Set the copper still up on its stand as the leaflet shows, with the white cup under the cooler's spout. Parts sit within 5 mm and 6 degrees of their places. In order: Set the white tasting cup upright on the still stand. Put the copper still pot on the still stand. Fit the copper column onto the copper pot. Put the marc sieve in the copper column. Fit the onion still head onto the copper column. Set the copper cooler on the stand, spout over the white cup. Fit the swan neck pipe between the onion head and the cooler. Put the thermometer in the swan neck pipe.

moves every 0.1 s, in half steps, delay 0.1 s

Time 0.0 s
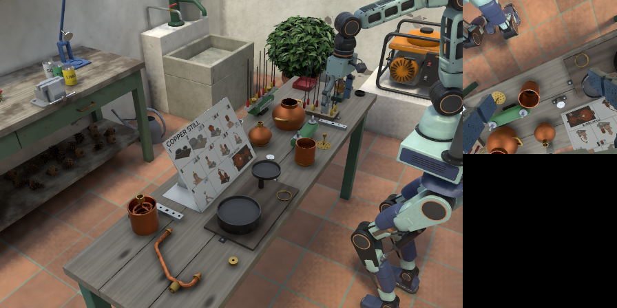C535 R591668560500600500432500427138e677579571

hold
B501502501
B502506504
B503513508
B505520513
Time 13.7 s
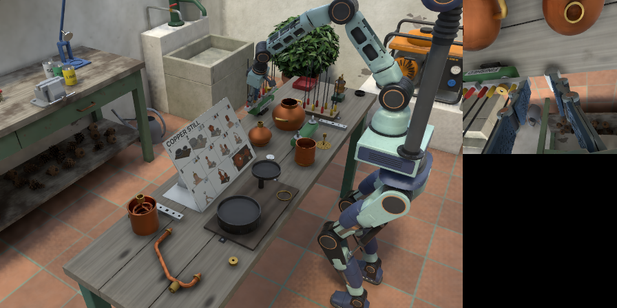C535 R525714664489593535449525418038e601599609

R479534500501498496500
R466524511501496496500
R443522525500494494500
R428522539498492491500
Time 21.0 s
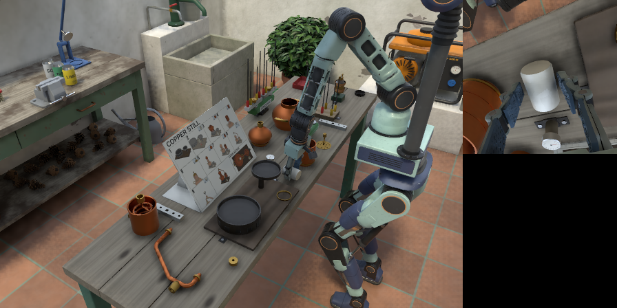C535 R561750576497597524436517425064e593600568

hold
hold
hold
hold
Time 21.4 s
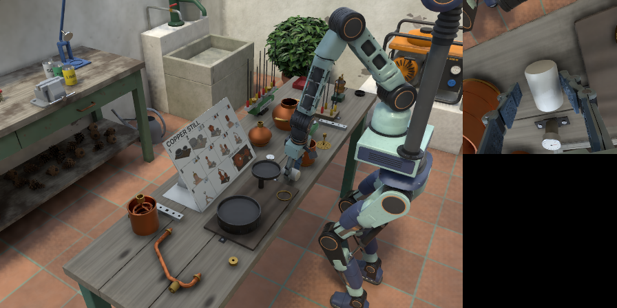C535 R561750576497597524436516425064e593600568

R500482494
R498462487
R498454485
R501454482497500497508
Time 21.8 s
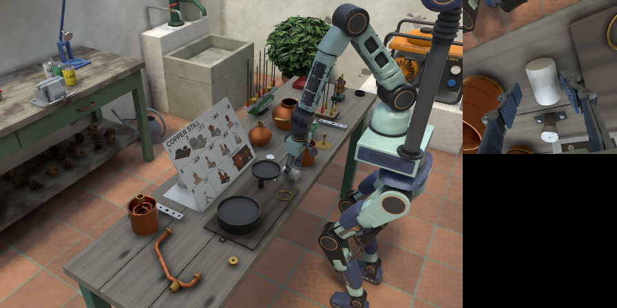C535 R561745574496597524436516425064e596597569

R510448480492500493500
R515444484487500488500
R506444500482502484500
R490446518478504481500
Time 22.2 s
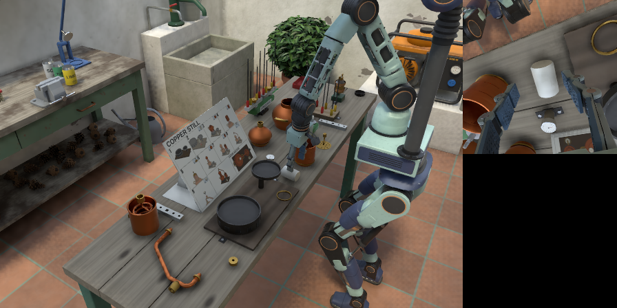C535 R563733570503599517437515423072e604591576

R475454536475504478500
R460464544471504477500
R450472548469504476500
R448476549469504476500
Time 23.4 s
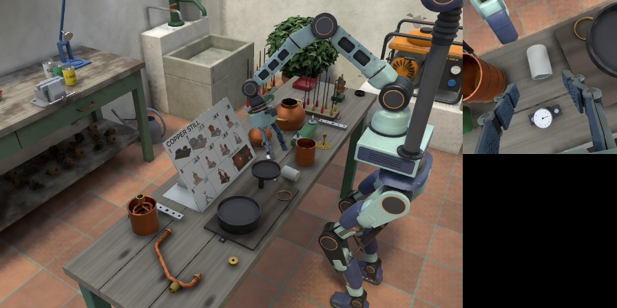C535 R548734586540585467435501424072e586615613

hold
hold
R500490500501500502500
R500476500505500506500
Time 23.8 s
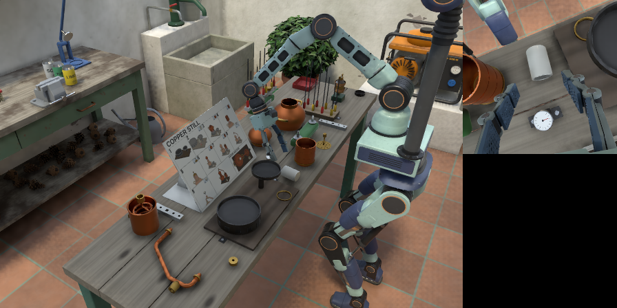C535 R548734586540585466435501424072e586617614

R500460500507500511500
R502448499511500514500
R507438496516500517500
R513438491519500520500
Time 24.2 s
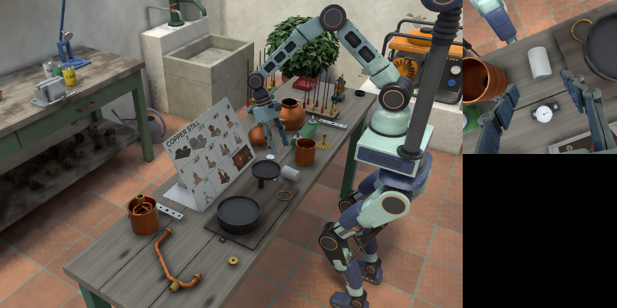C535 R548725585532591472435500424072e592608610

R519462485515500519500
R523494480512500516500
R532520470516498517500
R540532462519500520500
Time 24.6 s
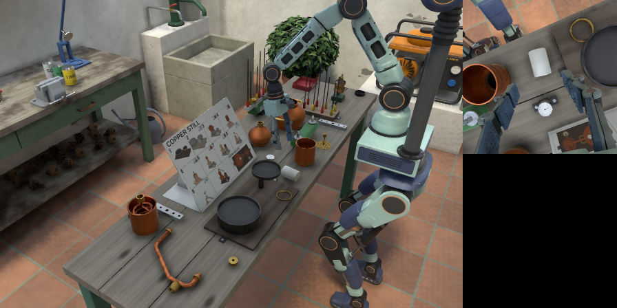C535 R552719582519597483435499424072e604594601

R543544461520500523500
R536552469518500522500
R523550478512500516500
R510538488507500511500
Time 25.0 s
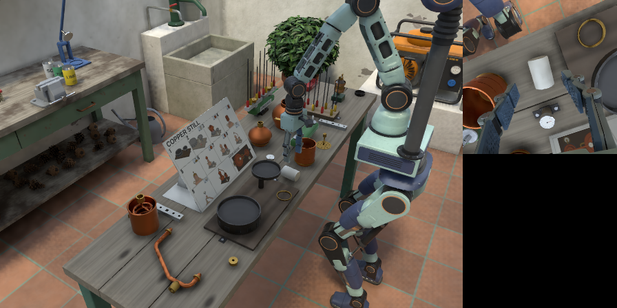C535 R561729574503600498435500424072e610589590

R503524497
hold
hold
hold
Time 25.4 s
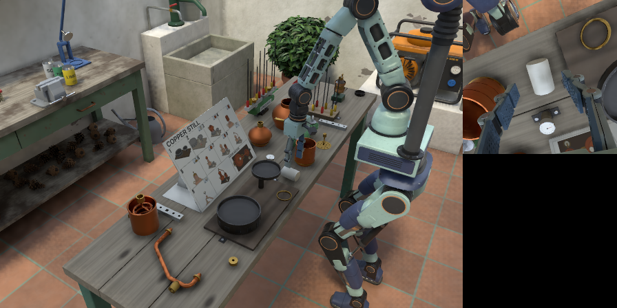C535 R561733573499600500435500424072e608589587

R495490511497500497500
R490478520494500492500
R482466526489500486500
R476456526485500481500
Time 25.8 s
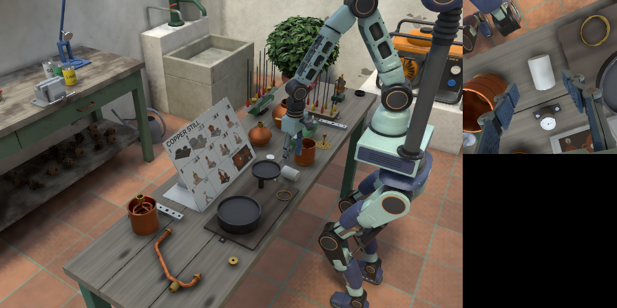C535 R560730576503600497435500424072e608589590

R463456533480500475500
R451466538478500475500
R447484537478500475500
R458504529482500478500
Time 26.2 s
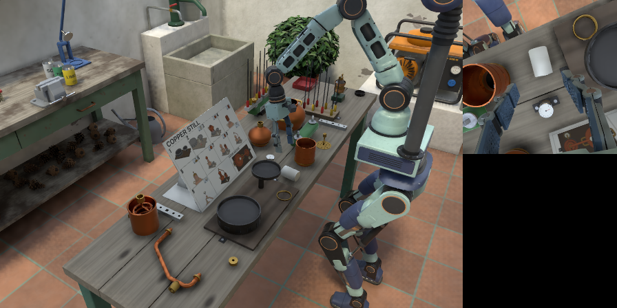C535 R551722583520596482435500424072e604594601

R475532515483500478500
R491554502483500478500
R502558492486500483500e452566536
R507546490489500488500e469550526
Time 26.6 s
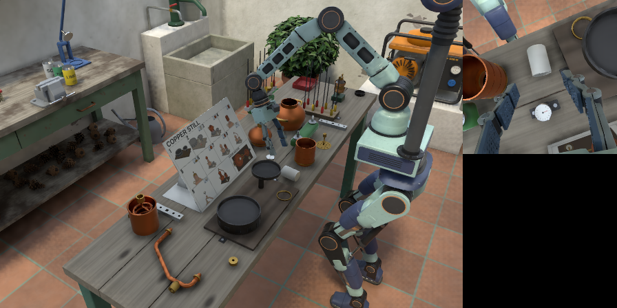C535 R547730586536588470435501424072e590609610

R506528493
hold
hold
hold
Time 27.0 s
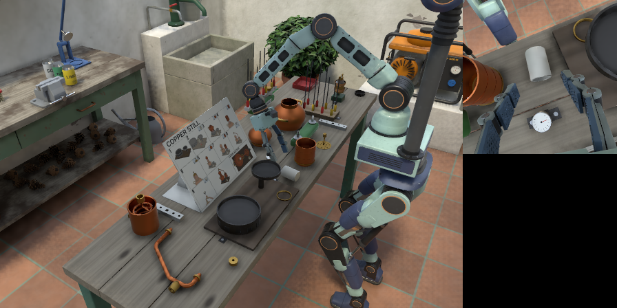C535 R548734585539586467435500424072e586616614

R500488500501500502500
R500476500505500506500
R500460500508500509500
R502448499511500514500
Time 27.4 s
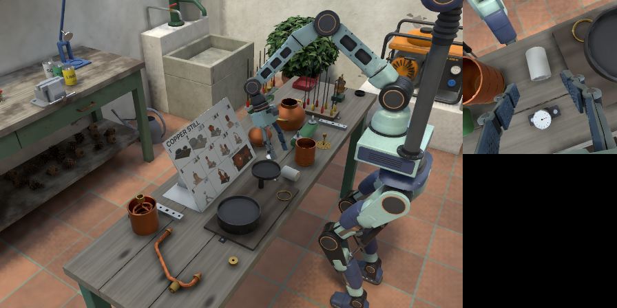C535 R548731585537588469435500424072e588613613

R508440494516500517500
R513440491517500520500
R517464486516500517500
R522494482513500514500
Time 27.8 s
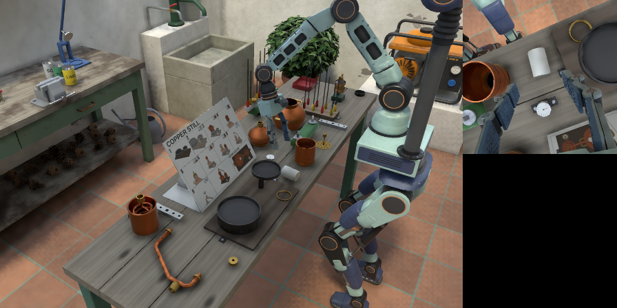C535 R549718583524595479435500424072e600599605

R531520472514500517500
R541534466519500520500
R544546465520500523500
R536552469517500522500
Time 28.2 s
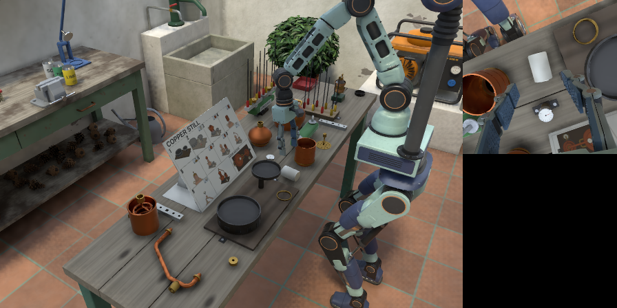C535 R557723577511599492435501424072e608591596

R525548480512500516500
R511540491509500511500
R503524497
hold
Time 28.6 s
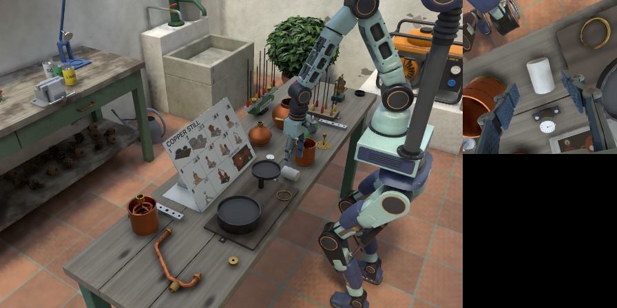C535 R561733573499600501435500424072e608589587

hold
hold
R495490511497500497500
R489478522494500492500
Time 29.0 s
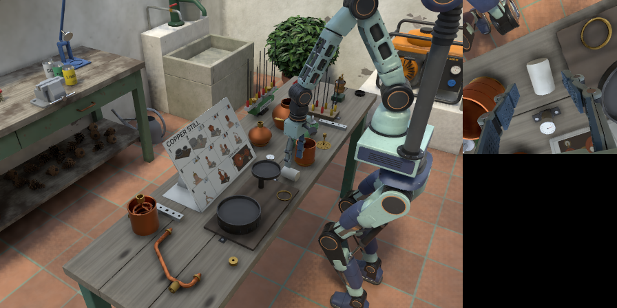C535 R561733573500600501435500424072e608590587

R484466526489500486500
R476456526485500481500
R461456534480500475500
R451466538477500472500
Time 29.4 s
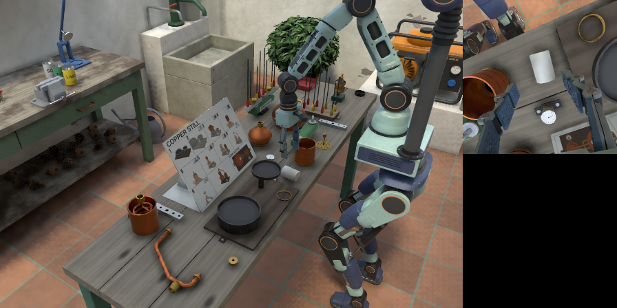C535 R557725579511599491435501424072e608590595

R447484537476500474500e443558566
R455504531480500477500e439566559
R475532513483500478500
R492552500483500480500
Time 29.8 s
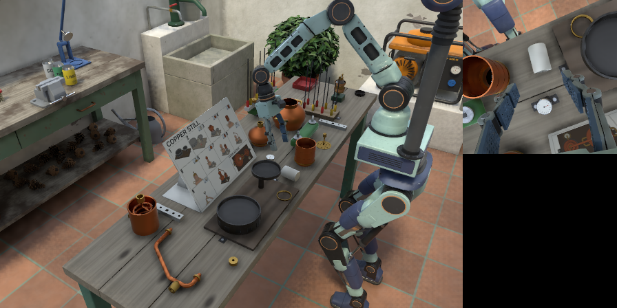C535 R547723587529592475435500424072e597602608

R502558492486500483500
R507548492491500489500
R506526493495500494500
R502508499
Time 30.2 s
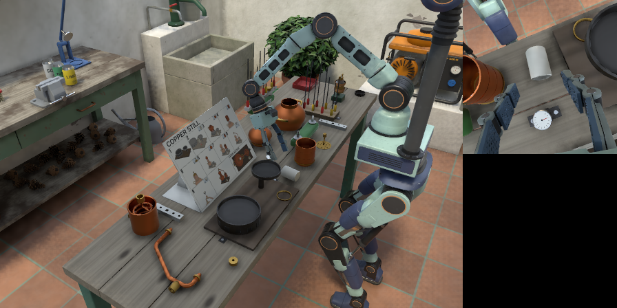C535 R548734585540585467435501424072e586616614

hold
hold
R500488500501500502500
R500476500505500506500
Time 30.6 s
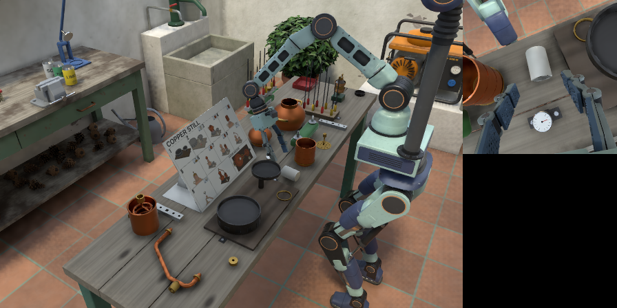C535 R548734585540586467435501424072e586616614

R500460500507500511500
R502448499511500514500
R507438496516500517500
R512440489517500520500
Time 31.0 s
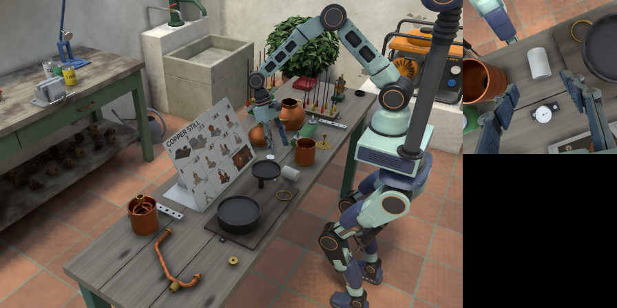C535 R548725585532591473435500424072e592607610

R517464484516500517500
R524496482513500514500
R531520474514500517500
R540534464518500522500
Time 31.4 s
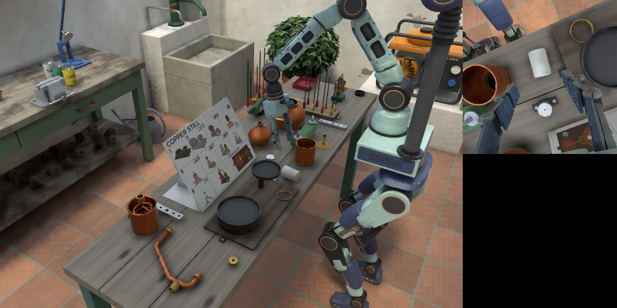C535 R552719581519597484435500424072e604594602

R542546464520500523500
R539552468518500522500
R525550478514498517500
R511540491507500511500
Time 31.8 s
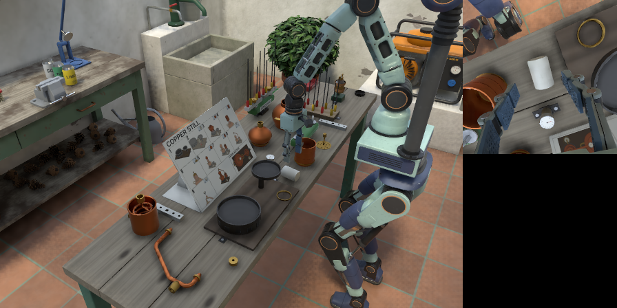C535 R561729574503600498435500424072e610589590

R502524499503500505500
R500508500
hold
hold
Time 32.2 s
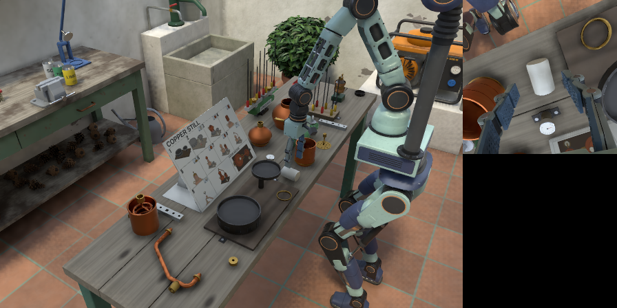C535 R561734573499600500435500424072e607590587

R495488511497500495500
R490476520494500492500
R484464526489500486500
R477456527485500481500
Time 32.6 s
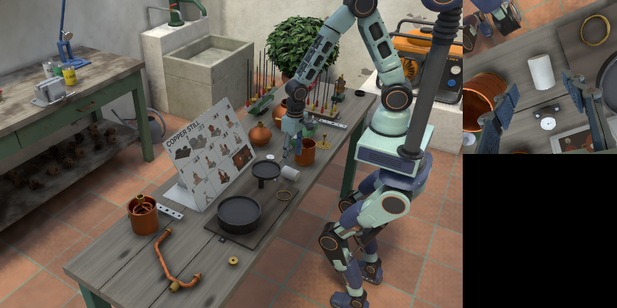C535 R560730576503600497435500424072e608589590

R461458532480500477500e477526564
R449466537477500472500
R450484535479502473500
R456504529482502478500
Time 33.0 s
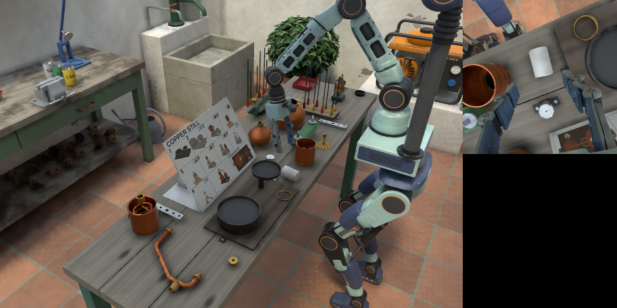C535 R551722583521596482435500424072e604595602

R475532515482500478500
R491554502483500480500
R502558492486500483500
R507546490491500489500
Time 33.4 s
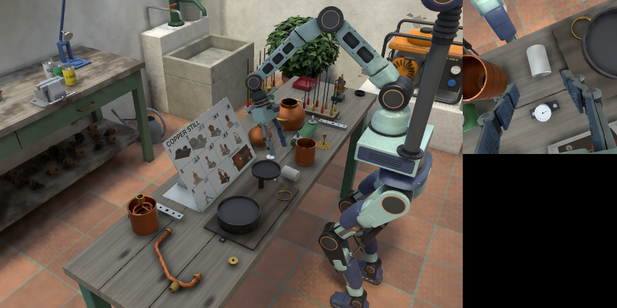C535 R547730586536588469435501424072e591610612

R504526493495500494500
hold
hold
hold
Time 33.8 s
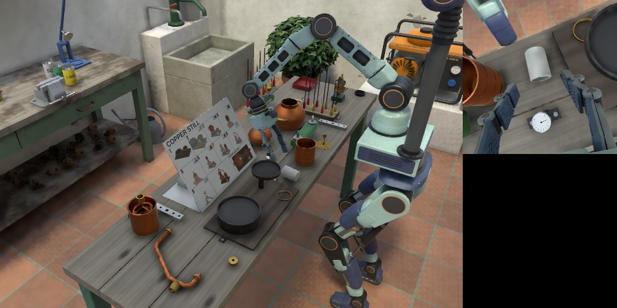C535 R548734585540585467435501424072e586617614

R500490500501500502500
R502476501505500506500
R502460501509500511500
R502448499513500514500
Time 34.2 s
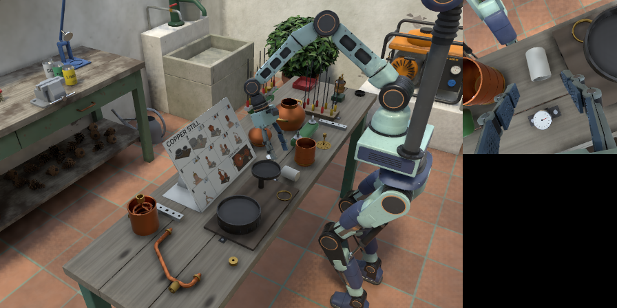C535 R548731585537587469435501424072e588614613

R506438495516500517500
R513440491517500520500
R519466487514500517500
R524494482511500514500
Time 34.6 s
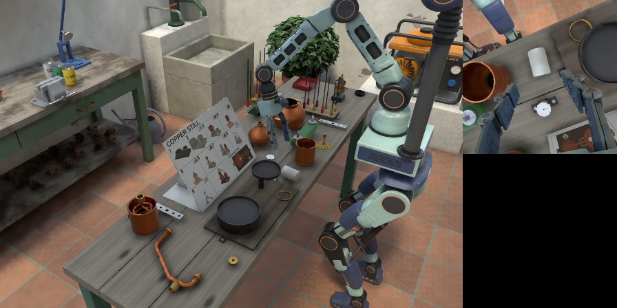C535 R550718583524595479434500424072e600599605

R531518474514500517500
R541534466519500520500
R544548465520498523500
R536552469518498522500
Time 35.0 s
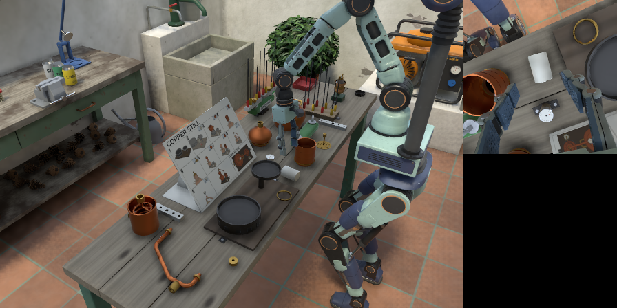C535 R557723577511599491435501424072e608591596

R523548480514500517500
R509540490507500511500
R502526499503500505500
hold
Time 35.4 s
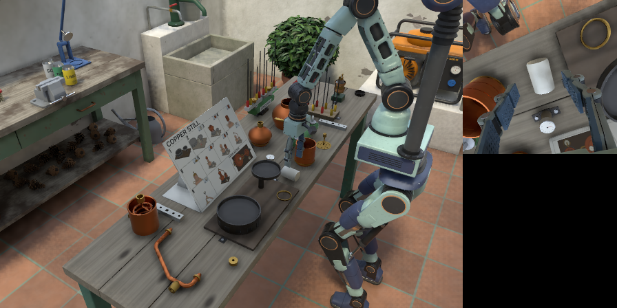C535 R561733573500600501435500424072e608589588

hold
hold
R495488509497500495500
R490474520494500492500
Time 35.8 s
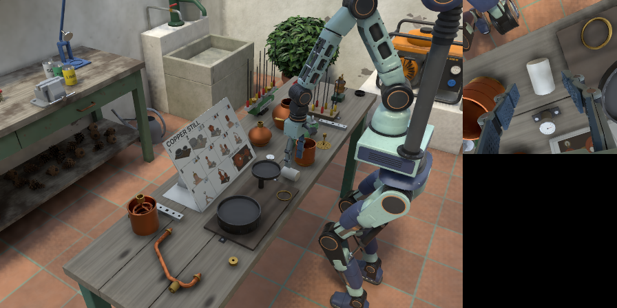C535 R561733574500600500435500424072e607590587

R482464526489500486500e507504548
R476456526485500481500
R463458533480500475500
R452466536476500474500
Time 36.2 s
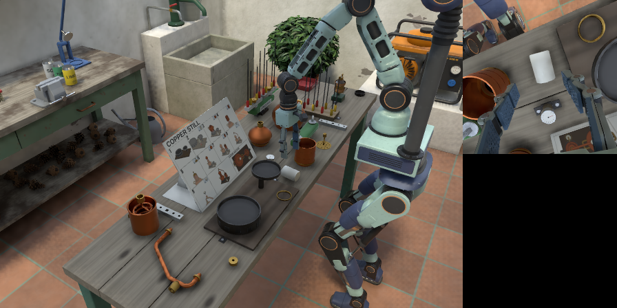C535 R557725579511599491435501424072e608590596

R447482537476500474500
R458504529480500477500
R475532513483500478500
R491554502483500478500
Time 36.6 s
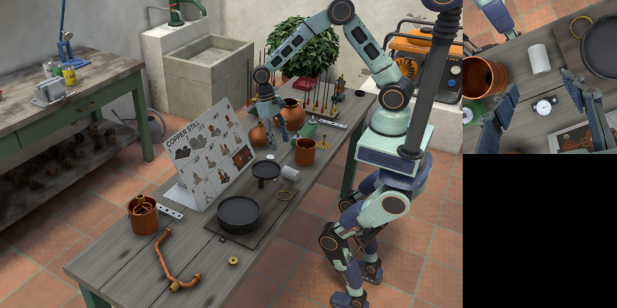C535 R547723586529592475435500424072e598602608

R502558492486502483500
R507548490491502489500
R507526492495500494500
hold
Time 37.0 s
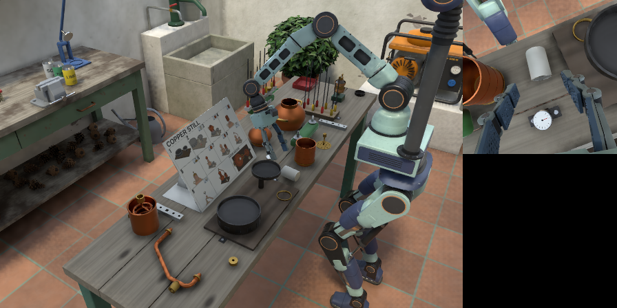C535 R548734585539586467435501424072e587615614

hold
hold
R500490500501500502500
R500476500505500506500
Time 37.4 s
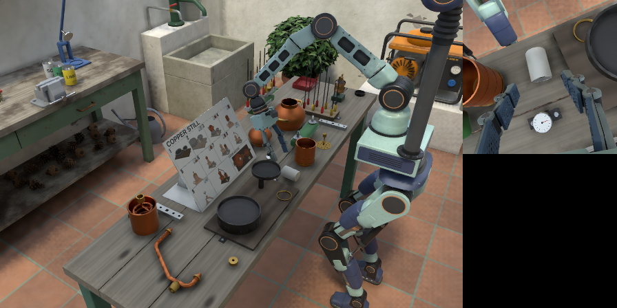C535 R548734585540586467435501424072e586616615

R500460500509500511500
R502448499513500514500
R507438496516500517500
R513440491517500520500
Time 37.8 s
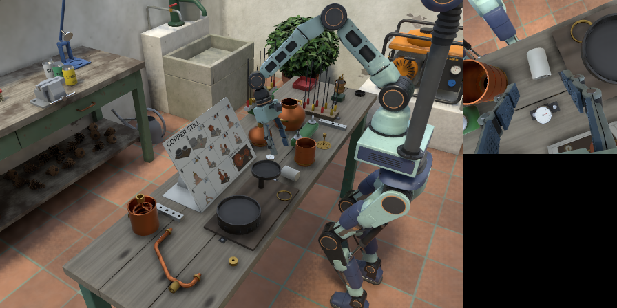C535 R548724584532591473434500424072e593607611

R517464486513498519500
R522494482511498514500
R531520474514500517500
R541534466519500520500
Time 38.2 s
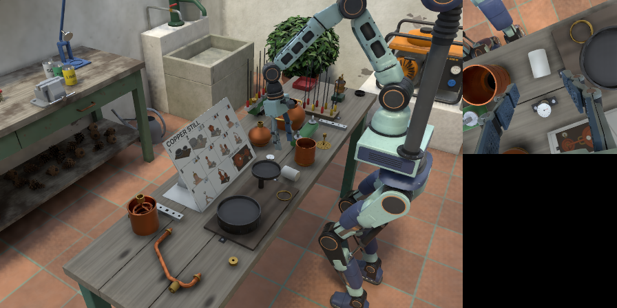C535 R552719581519597483435500424072e604594602

R543546467520500523500
R536554469518500522500
R523550480514500517500
R509540490509500511500
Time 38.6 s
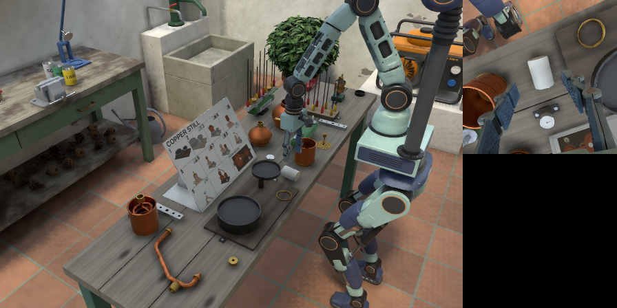C535 R561729574503600498435500424072e610589591

R503524497
hold
hold
hold
R495488511497500497500e503500524
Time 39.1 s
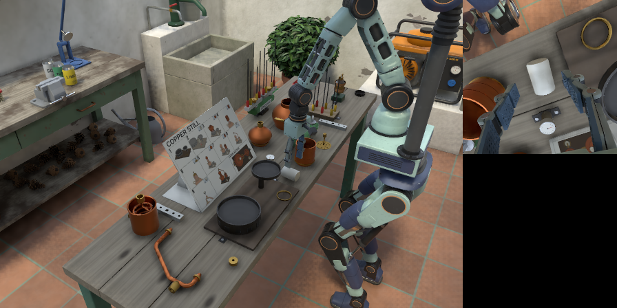C535 R561734573499600501435500424072e607590587

R489476522492500491500
R483464528489500486500
R476456526485500481500
R462458530480500477500
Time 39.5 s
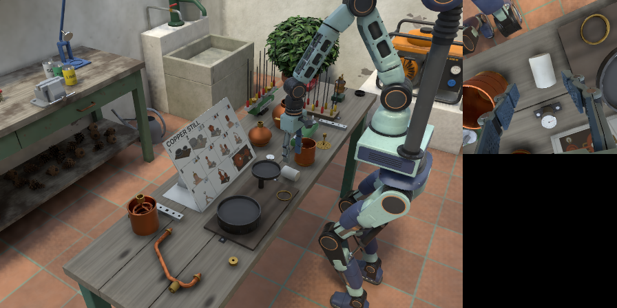C535 R559729577505600496435500424072e608590594

R451466538477500472500
R450484535479500473500
R456504529480500477500
R473532515481500480500
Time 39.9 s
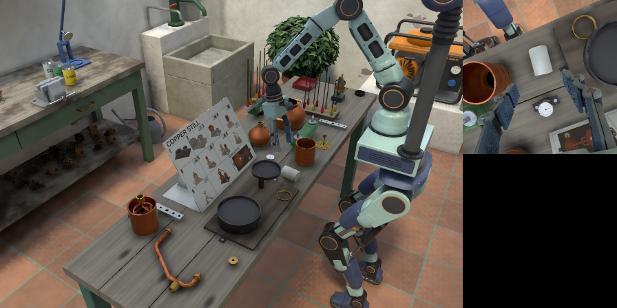C535 R550721584523595480435500424072e601598606

R489554503483500480500
R502558492486500483500
R508546488491500489500
R506526493495500494500
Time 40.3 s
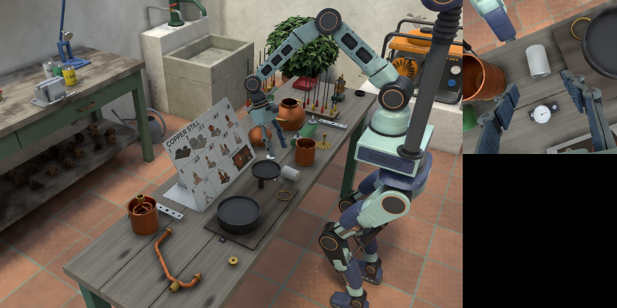C535 R547731586537587468435500424072e588614614

hold
R500500500
hold
R500498500
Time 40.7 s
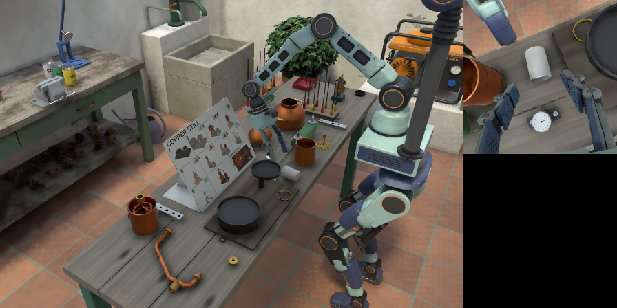C535 R548734585540585466435500424072e586617615

R500488500501500502500
R500476500505500506500
R500460500510500509500
R503448497513500514500
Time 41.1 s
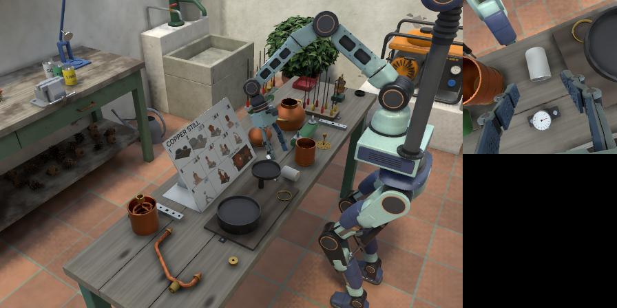C535 R547732585538587468435500424072e588614614

R508440494516500517500
R513440491517500520500
R517464486514500517500
R524494482513500514500
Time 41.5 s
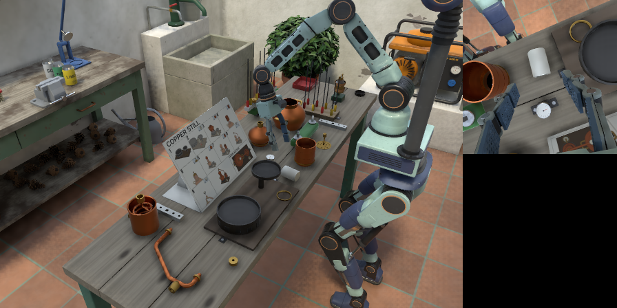C535 R549719584526594478435500424072e600599606

R533520474514498517500
R542536464519498520500
R544548465520500523500
R536552469518500522500
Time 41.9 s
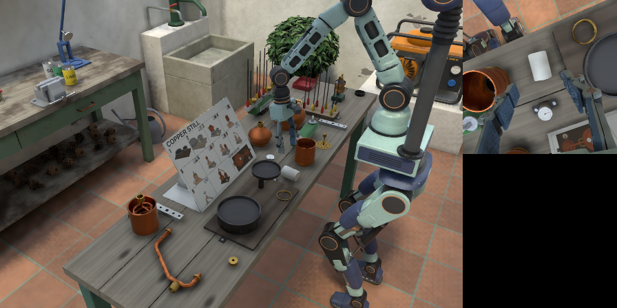C535 R556722578513599489435500424072e608591597

R525550480514500517500
R511542491509500511500
R503526497
Re494504505
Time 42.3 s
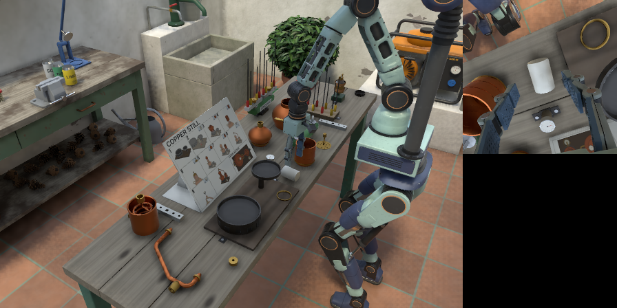C535 R561733573500600501435500424072e608589588

hold
hold
R495488511497500497500
R489476522492500491500
